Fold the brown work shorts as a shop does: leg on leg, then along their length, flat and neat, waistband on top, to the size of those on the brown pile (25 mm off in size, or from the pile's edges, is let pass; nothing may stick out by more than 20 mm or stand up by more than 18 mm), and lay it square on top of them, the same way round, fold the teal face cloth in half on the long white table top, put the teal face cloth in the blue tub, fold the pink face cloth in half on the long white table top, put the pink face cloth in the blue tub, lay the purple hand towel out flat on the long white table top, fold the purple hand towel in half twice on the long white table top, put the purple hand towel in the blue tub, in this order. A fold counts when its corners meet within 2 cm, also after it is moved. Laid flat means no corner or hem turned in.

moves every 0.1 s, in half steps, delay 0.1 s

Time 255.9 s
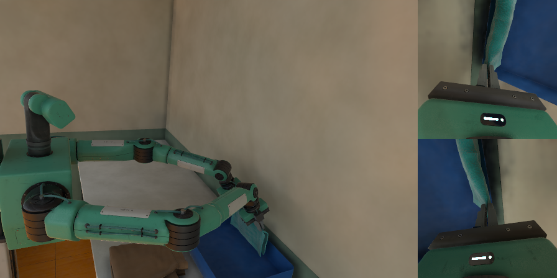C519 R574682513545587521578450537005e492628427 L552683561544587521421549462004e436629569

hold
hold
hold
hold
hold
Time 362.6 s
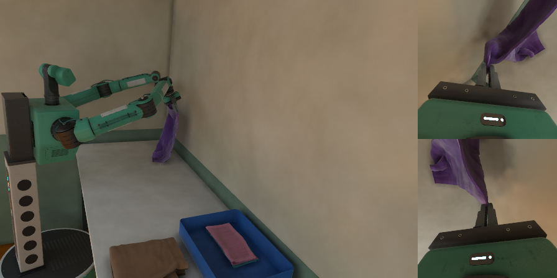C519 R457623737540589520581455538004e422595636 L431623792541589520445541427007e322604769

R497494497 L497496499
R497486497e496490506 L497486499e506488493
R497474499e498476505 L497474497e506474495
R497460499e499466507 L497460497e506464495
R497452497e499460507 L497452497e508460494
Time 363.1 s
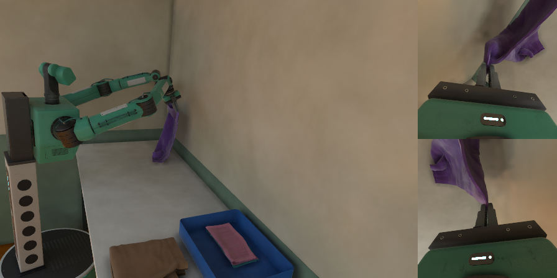C519 R457619737540589520581455538004e422590636 L431619792541589520445541427007e321599769

R498444496e495456509 L497442497e511454491
R499446498e495458509 L497446497e510456489
R497452499e497462508 L497454499e509460491
R497458499e499464507 L497458499e508462494
R499458498e499462507 L497458499e508462494
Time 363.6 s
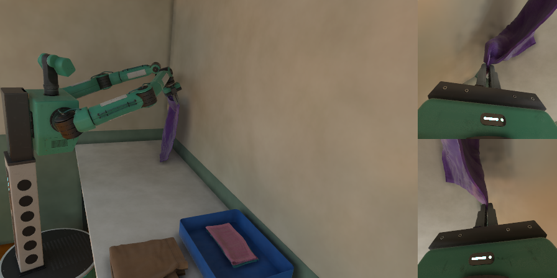C519 R457606737540589520581455538004e421577636 L431605792541589520445541427007e322586768

R498458496e499464507 L497458497e508462494
R497458497e499464507 L497458497e508464494
R497456497e499464507 L497456497e508462494
R497456499e499464507 L497456499e508462494
R497456499e499462507 L497454499e508460494
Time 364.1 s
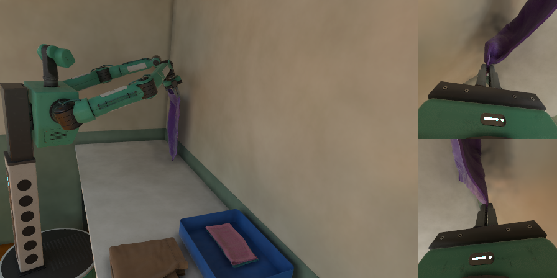C519 R457594737540589520581455538004e422566636 L431594792541589520445541427007e322575768

R497456499e499460507 L497456497e508460494
R498462496e501464506 L497464497e505462498
R498474496e502474505 L497476497e505472498
R497488499 L497488499
hold
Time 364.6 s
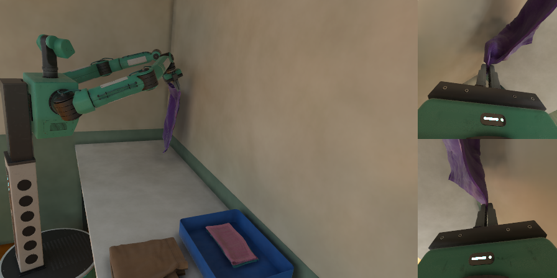C519 R457586737541589520581455538004e422557636 L431585792541589520445541427007e321566769

L497496499
hold
hold
hold
hold
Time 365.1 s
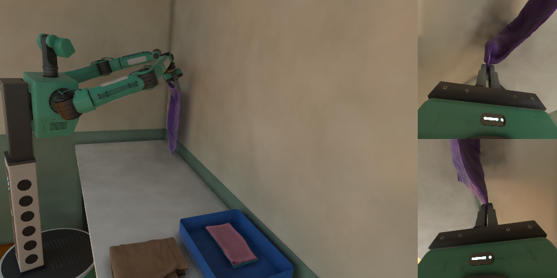C519 R457586737540589520581455538004e422557636 L431585792541589520445541427007e321566769

hold
hold
hold
hold
hold
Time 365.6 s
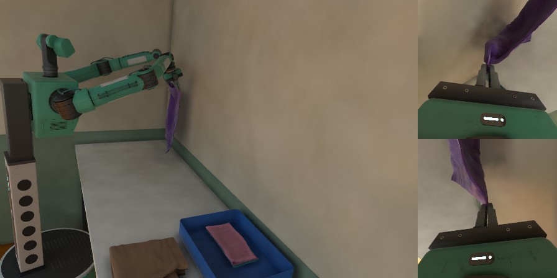C519 R457586737540589520581455538004e422557636 L431585792541589520445541427007e321566769

hold
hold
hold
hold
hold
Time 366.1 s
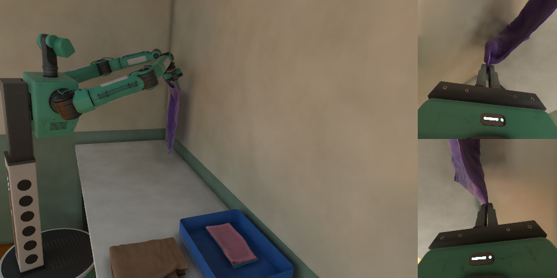C519 R457586737540589520581455538004e422557636 L431585792541589520445541427007e321566769

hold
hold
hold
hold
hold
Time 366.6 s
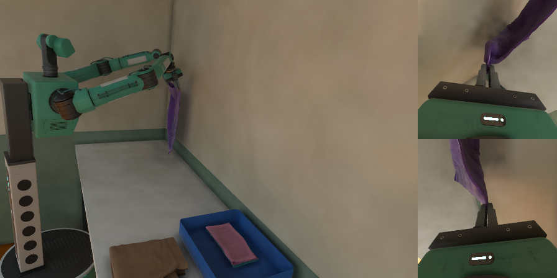C519 R457586737540589520581455538004e422557636 L431585792541589520445541427007e321566769

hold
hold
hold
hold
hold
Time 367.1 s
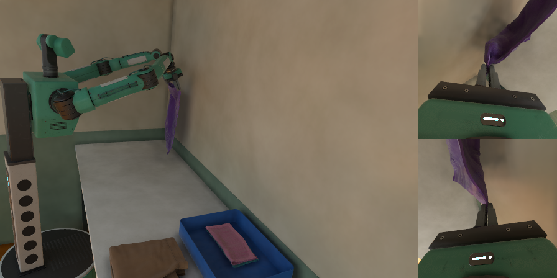C519 R457586737540589520581455538004e422557636 L431585792541589520445541427007e321566769

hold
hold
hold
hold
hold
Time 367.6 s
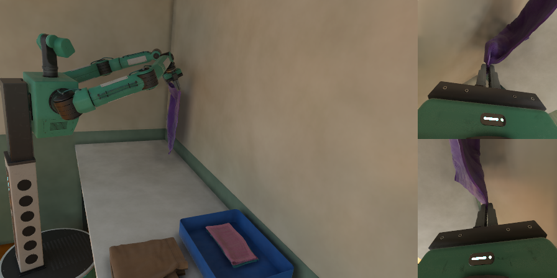C519 R457586737540589520581455538004e422557636 L431585792541589520445541427007e321566769

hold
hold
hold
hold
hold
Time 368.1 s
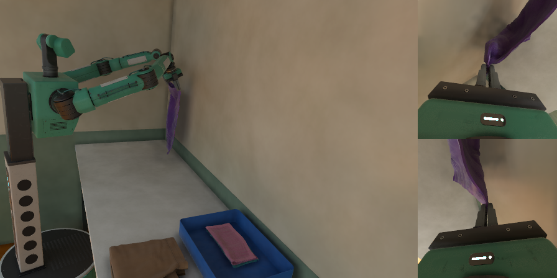C519 R457586737540589520581455538004e422557636 L431585792541589520445541427007e321566769

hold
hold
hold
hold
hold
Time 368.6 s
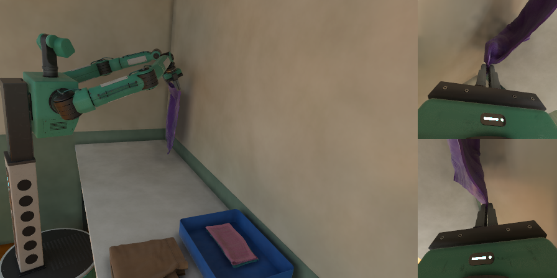C519 R457586737540589520581455538004e422557636 L431585792541589520445541427007e321566769

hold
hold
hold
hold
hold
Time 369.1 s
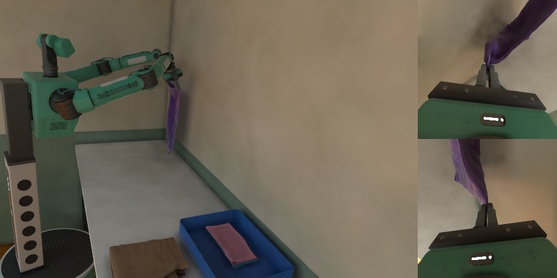C519 R457586737540589520581455538004e422557636 L431585792541589520445541427007e321566769

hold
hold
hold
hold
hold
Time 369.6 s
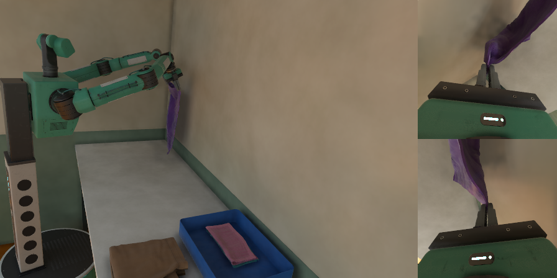C519 R457586737540589520581455538004e422557636 L431585792541589520445541427007e321566769

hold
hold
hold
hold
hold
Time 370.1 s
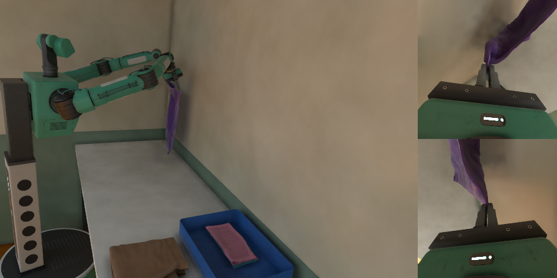C519 R457586737540589520581455538004e422557636 L431585792541589520445541427007e321566769

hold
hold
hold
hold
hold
B499496500
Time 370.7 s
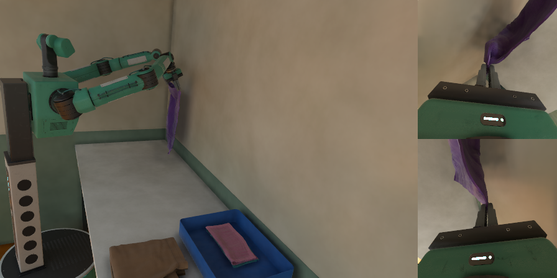C519 R457586737540589520581455538004e422557636 L431585792541589520445541427007e321566769

B497489500
B494479500
B492471499
B490463499
B488456499
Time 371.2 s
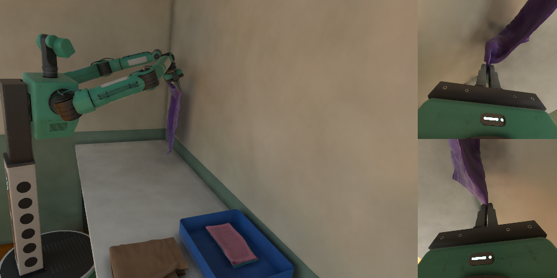C519 R461586728541589520581455538004e427557623 L435585783541589519445541427007e327566757

R500498496500498500500 B487449500
B485444499
B484440499
B483436499
R497498495 B483434499
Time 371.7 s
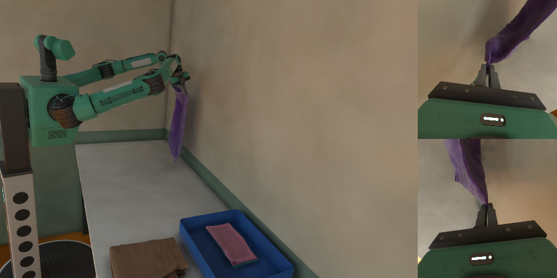C519 R474586699541589520581455538004e440557594 L448585754541589519445541428007e340566727

B482433499
B482434499
B482435499
B483438498
B484441499
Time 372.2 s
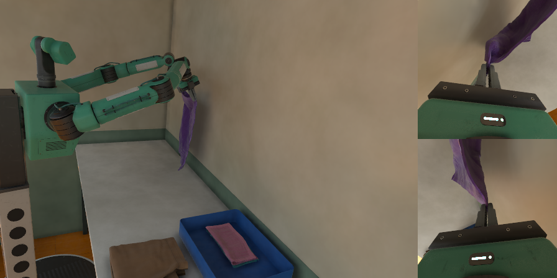C519 R490586664541589520581455538004e455557560 L464585719541589519444541428007e355566693

B486447499
B488453499
B489460499
B491467500
B493475500
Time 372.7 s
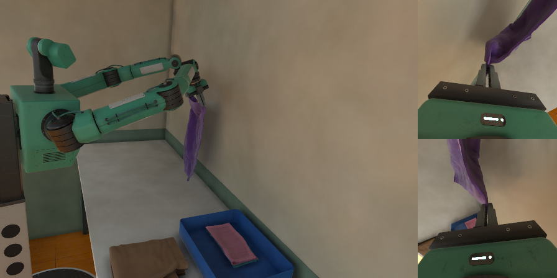C519 R501586638540589520581455538004e465557536 L476585693541589519444541428007e366566670

B496483499
hold
R496498502
hold
hold
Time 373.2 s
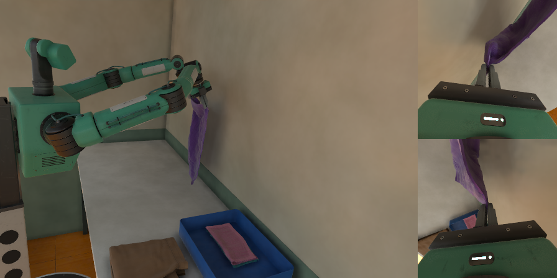C519 R504586633541589520581455538004e467557532 L478585688541589519444541428007e368566666

hold
hold
hold
hold
hold
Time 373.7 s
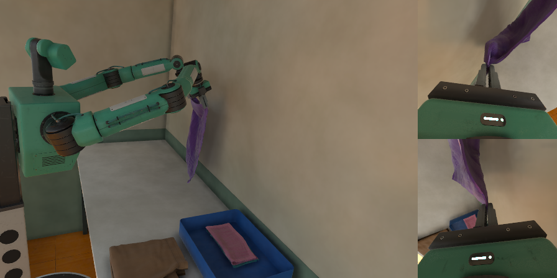C519 R504586632541589520581455538004e467557532 L478585688541589519444541428007e368566666

hold
hold
hold
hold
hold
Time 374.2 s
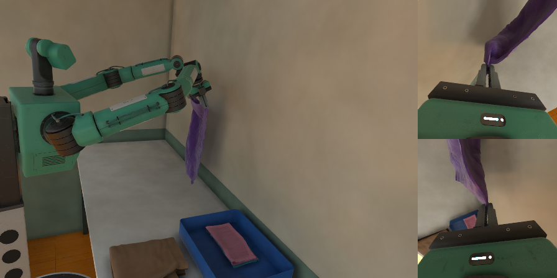C519 R504586633541589520581455538004e467557532 L478585688541589519444541428007e368566666

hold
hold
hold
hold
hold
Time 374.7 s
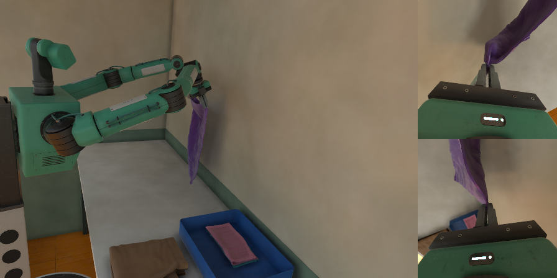C519 R504586633541589520581455538004e467557532 L478585688541589519444541428007e368566666

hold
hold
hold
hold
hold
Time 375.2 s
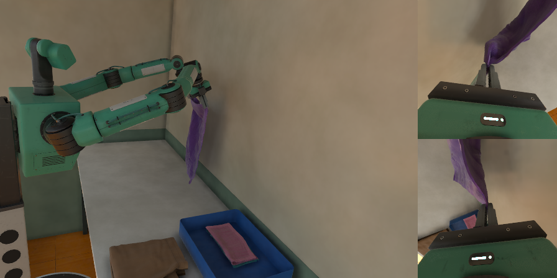C519 R504586633541589520581455538004e467557532 L478585688541589519444541428007e368566666

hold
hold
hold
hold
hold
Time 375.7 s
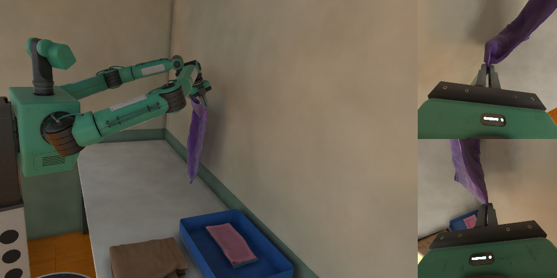C519 R504586633541589520581455538004e467557532 L478585688541589519444541428007e368566666

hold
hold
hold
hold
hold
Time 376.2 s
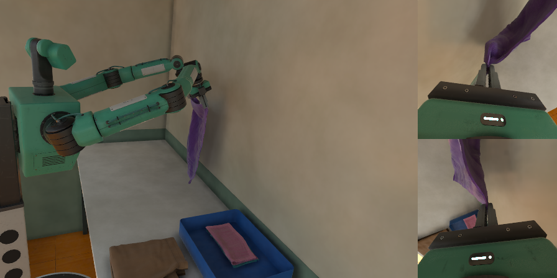C519 R504586633541589520581455538004e467557532 L478585688541589519444541428007e368566666

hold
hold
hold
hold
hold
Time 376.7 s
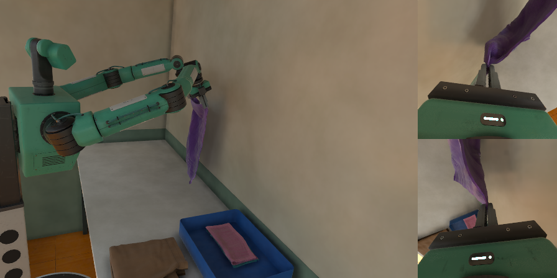C519 R504586633541589520581455538004e467557532 L478585688541589519444541428007e368566666

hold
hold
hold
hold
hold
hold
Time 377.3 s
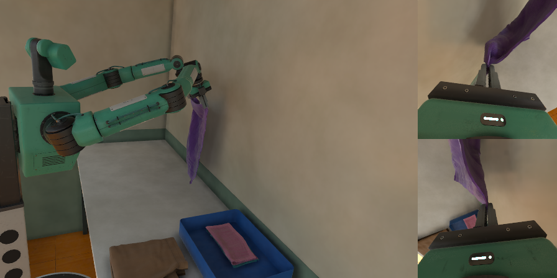C519 R504586633541589520581455538004e467557532 L478585688541589519444541428007e368566666

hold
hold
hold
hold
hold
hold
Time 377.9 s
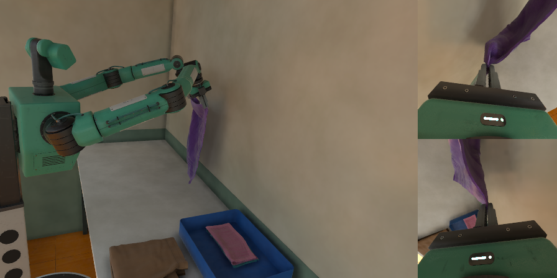C519 R504586633541589520581455538004e467557532 L478585688541589519444541428007e368566666

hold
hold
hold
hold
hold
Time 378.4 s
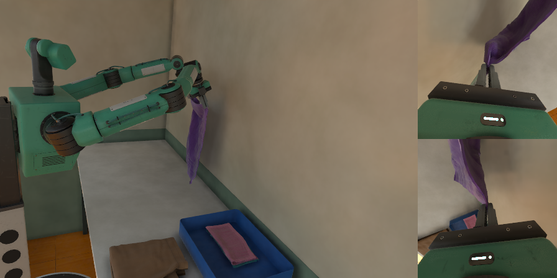C519 R504586633541589520581455538004e467557532 L478585688541589519444541428007e368566666

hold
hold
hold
R508502503 L508514503
R520508506 L519534507499498498500
R528516509501500497500 L525554510499496498500
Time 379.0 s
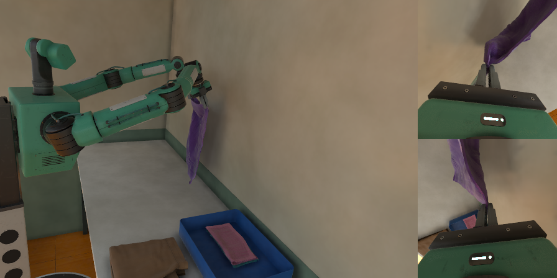C519 R506586634541589520581455538004e467558533 L480589689541589519444541428007e370568665

R529522511 L527566510497494499500
R520526506 L519572507497492499500
R509526500501498497500 L508570503498492496500
R490526494 L488560494497494499500
R473528484501500497500 L472552487e477526526
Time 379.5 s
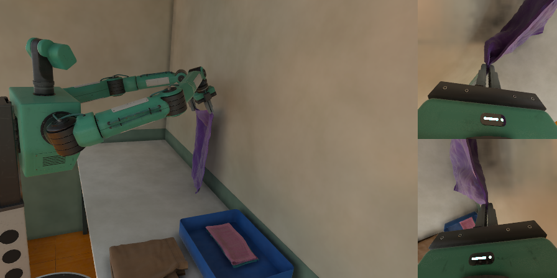C519 R510594635542588520580453538004e468562533 L484608691540589519449540424007e371578666

R446530470 L446546475498496501500
R424532461501500497500 L424540465496496502500
R418534457 L417540464495496503500
R421538460 L422544466495496504500
R430544464500500500500 L432548468e453522531
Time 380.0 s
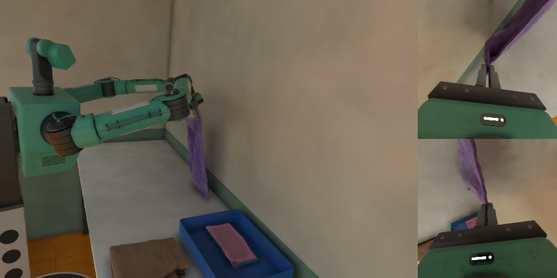C519 R492604626544587521579451538004e473563521 L467620683539590519451537421007e354585680

R438548467 L438552472497498504500e459520526
R441550468501500497500 L441554473495496504500e462526522
R442550470 L441554473495496504500e465526519
R440554471 L441556473497496504500
R442556470500500500500 L442558475497496504500
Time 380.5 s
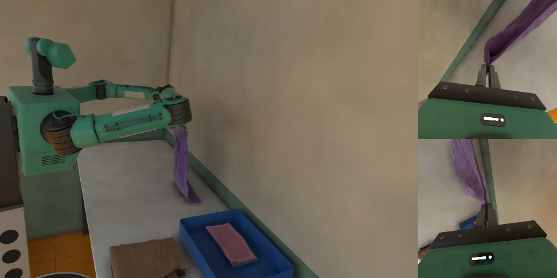C519 R476618618546586522578449537004e475567516 L451635675536592517452534419007e342591687

R444556471501500497500 L444556475497498504500
R444560471 L444558475497498504500
R444562471e503520507 L446560475495496504500
R444560471501500497500 L447560476498496505500
R445560473 L447558476498496505500
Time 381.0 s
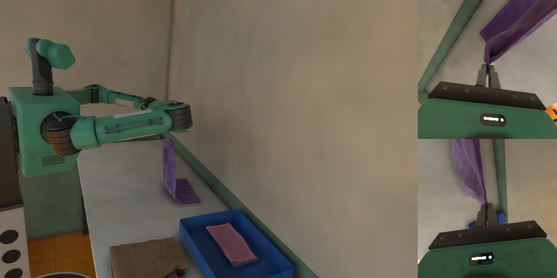C519 R461635611548585523576447537004e476572517 L437652668532593516454530417006e332598691

R447560472 L446556475497496504500e472520507
R446560470501500497500 L447558476497496504500
R444558471 L449554476497498504500
R444558471501500497500 L448556474497498504500
R445558473 L449554476497498504500
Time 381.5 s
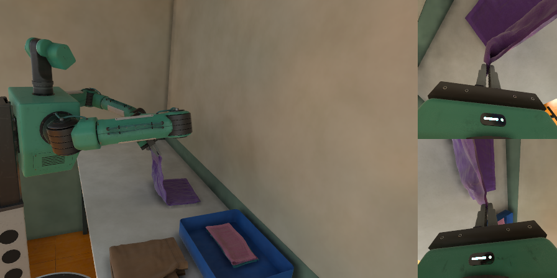C519 R447652604550583524575445536004e477581523 L423667662529595514455527415006e323605692

R445558473501500497500 L449556476497496504500
R447558472503500496500e492540535 L448556474497496504500
R447560472e487540539 L448554474498498505500
R446560470501500497500 L450552475498498505500
R447558472501500497500 L451554477497496504500
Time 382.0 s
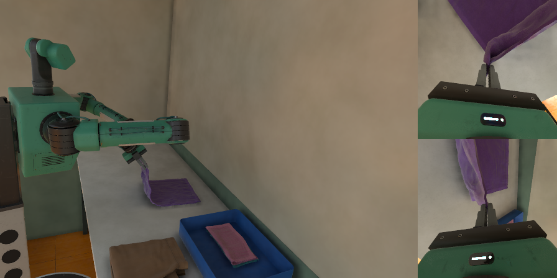C519 R432668597552582525574442535004e474592533 L409683655525596512456523413006e316612692

R447558472501500497500 L451554477497496504500
R447558472501500497500 L453550476497498504500e483520497
R447560472501500497500 L453550476497498504500e483520497
R447560472503500496500 L454548477497498504500e483520497
R447558472503500496500 L453546476497498504500
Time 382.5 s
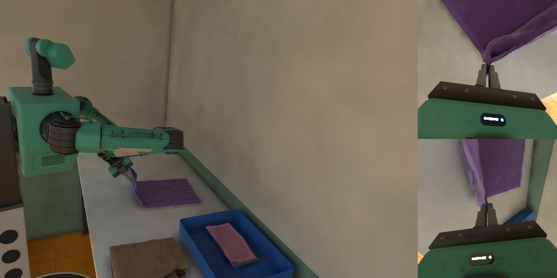C519 R418685591555580526572440534004e468609544 L396697649522597510458519411006e310618692

R447558472503500496500 L456544477497496504500
R447560472 L457544478498496505500
R447560472500500496500e455554541 L458542478
R447558472502500495500e447536556 L458538478497498504500
R444556471e445540548 L457536478497498504500
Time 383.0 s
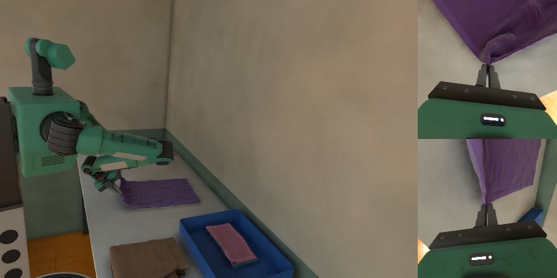C519 R403702584558577528569436533004e456625556 L385710644519598509459516410006e305624690

R442554472e444540542 L459532479497498504500
R446550470500502500500e443534543 L464528479499498503500
R450544473e450536530 L466524480
R458532478 L473516484499500503500
R472520482 L481508489
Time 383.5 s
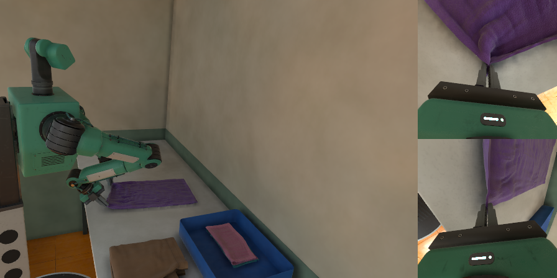C519 R389715577558577527569436533004e442636564 L375717639516598507460513409006e301628689

R486512489 L490504494
hold
hold
hold
hold
R501498497500500500510 L499500498500500500510
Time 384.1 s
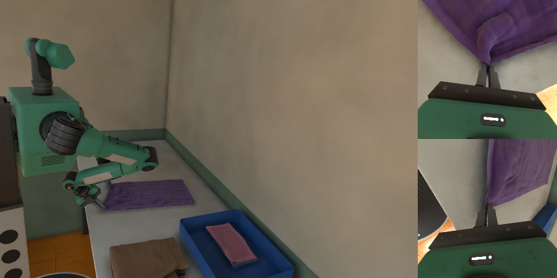C519 R388716576558577527569436533004e440638565 L374718638516598507460513409006e300628689

hold
R501500497 L499502498
R501500497500498500508 L499502498503500501528
R501500497
hold
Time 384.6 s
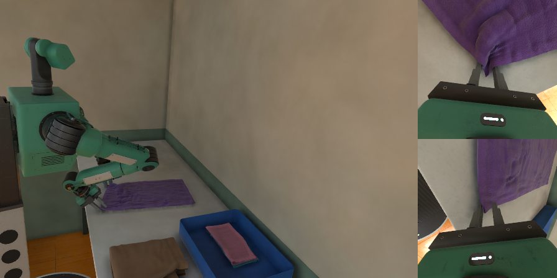C519 R388717576558577528569436534022e440638564 L374719639516598508459514410034e300629689

R498500496 L498498496
R497500495 L498498496500500500516
R497498488500500500503 L496496497
R498496481 L495496498
R498496477500500500500 L496496500
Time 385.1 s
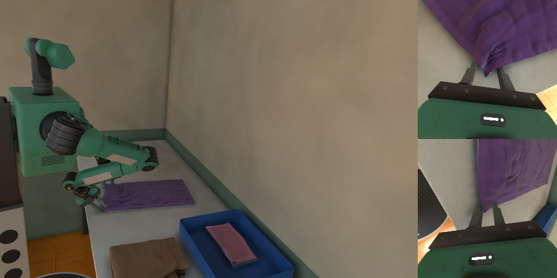C519 R388716574558577528569436533025e440638564 L373718639516598508459514410050e300629689

R497496479500500500506 L496496500500500500505
R498494481 L492490502
R499490478499500503500 L486484502
R501484473496500506500 L478476504501504502500
R502478471495500509524 L476470505499506503500
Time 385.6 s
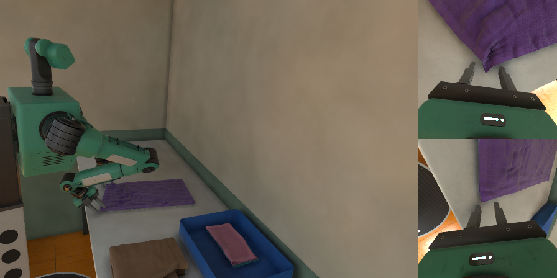C519 R387714569556578527570438534031e442638562 L370715640515599508458513410055e296626689

R502472477494500512500 L484466503499506503500
R502468486493500514500 L492462502500506504500
R506466493492500517500 L497460499500508504500
R508464498492500519500 L499460498500510504500
R512462501492500519500 L499462498500510504500
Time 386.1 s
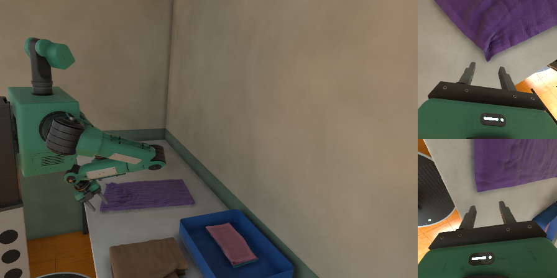C519 R388706566544587521579451538055e452630557 L367705640512599506452511413055e293620691

R515462504491502518500 L501464497500508504500e508476507
R515470504493502512500 L501472497500506504500
R510478502495500509500 L501480497499504503500
R504488500 L499488498
hold
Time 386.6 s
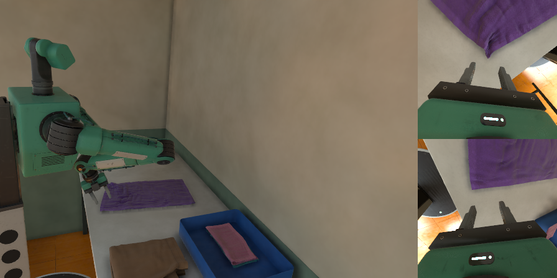C519 R392699567534593516583462540055e461621551 L368699640510599505447509416055e294616692

hold
hold
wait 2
R503498496 L501498497
L503498496
hold
